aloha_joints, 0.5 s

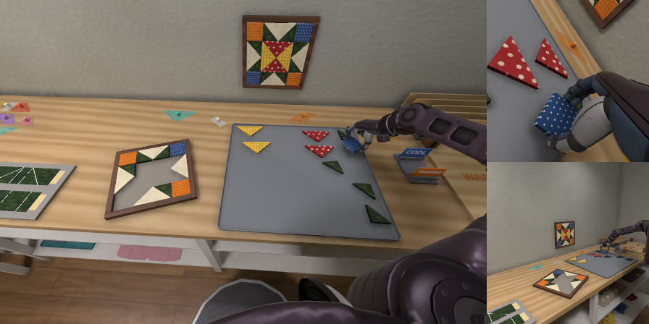R joints 88 86 -109 75 114 -36 -29, 450 -527 41, 0 0 -100, 100 10 0, 51, tips 13 8 105, 20 73 106, 5 72 105, -8 34 52, -18 33 47. Torso joints 625. Base. Head -17 52. Camera 122 -26 519, 59 -18 -78, -29 -96 0
[1.544, 1.498, -1.899, 1.305, 1.983, -0.626, -0.510, 0.64, 0.013, 0.008, 0.105, 0.020, 0.073, 0.106, 0.005, 0.072, 0.105, -0.008, 0.034, 0.052, -0.018, 0.033, 0.047, 0.625, 0.000, 0.000, 0.000, -0.299, 0.900]

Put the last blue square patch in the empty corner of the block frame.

[1.600, 1.536, -1.855, 1.428, 1.839, -0.701, -0.385, 0.46, 0.013, 0.013, 0.104, 0.020, 0.072, 0.106, 0.005, 0.070, 0.105, -0.009, 0.035, 0.051, -0.018, 0.034, 0.047, 0.625, 0.000, 0.000, 0.000, -0.299, 0.900]
